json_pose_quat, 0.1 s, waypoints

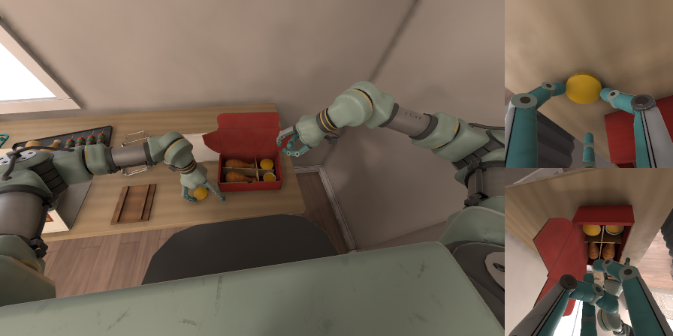R 468 -168 189, 28 50 -82, -79 61 10, 24, tips 0 28 101, 13 8 147, -14 7 146. L 418 131 19, -11 -13 -99, 99 -4 -10, 88, tips 0 28 146, 40 -24 147, -70 -41 146. Base. Head -8 56. Camera 97 -10 628, 55 -7 -83, -13 -99 0
{"right": {"position": [0.468, -0.168, 0.189], "rotation": [0.248, -0.409, 0.861, 0.174], "gripper": 0.024, "thumb": [0.000, 0.028, 0.101], "index": [0.013, 0.008, 0.147], "middle": [-0.014, 0.007, 0.146]}, "left": {"position": [0.418, 0.131, 0.019], "rotation": [0.011, 0.716, 0.693, -0.085], "gripper": 0.088, "thumb": [0.000, 0.028, 0.146], "index": [0.040, -0.024, 0.147], "middle": [-0.070, -0.041, 0.146]}, "base": [0.000, 0.000, 0.000], "head": [-0.131, 0.974]}

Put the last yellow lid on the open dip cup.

{"right": {"gripper": 0.023, "thumb": [0.000, 0.028, 0.102], "index": [0.014, 0.009, 0.147], "middle": [-0.013, 0.007, 0.147]}, "left": {"position": [0.418, 0.131, 0.018], "gripper": 0.073, "thumb": [0.000, 0.027, 0.146], "index": [0.037, -0.019, 0.146], "middle": [-0.071, -0.041, 0.146]}, "base": [0.000, 0.000, -0.001], "head": [-0.129, 0.973]}
